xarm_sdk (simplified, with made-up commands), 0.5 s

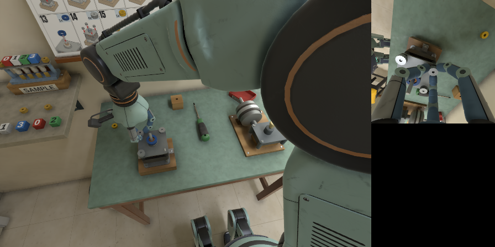R 363 277 128, 0 0 -100, 99 -15 0, 17, tips 0 -16 146, 15 8 146, -14 8 146. Base. Camera 54 195 571, 57 -12 -81, -20 -98 0
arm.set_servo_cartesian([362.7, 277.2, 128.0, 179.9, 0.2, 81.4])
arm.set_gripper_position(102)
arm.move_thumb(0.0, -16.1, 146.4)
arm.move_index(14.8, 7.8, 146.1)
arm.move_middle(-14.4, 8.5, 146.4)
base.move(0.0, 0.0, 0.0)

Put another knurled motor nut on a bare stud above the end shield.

arm.set_servo_cartesian([363.2, 277.5, 126.8, 180.0, 0.3, 47.8])
arm.set_gripper_position(14)
arm.move_thumb(0.0, -13.9, 146.2)
arm.move_index(12.3, 7.2, 145.2)
arm.move_middle(-11.6, 8.0, 145.4)
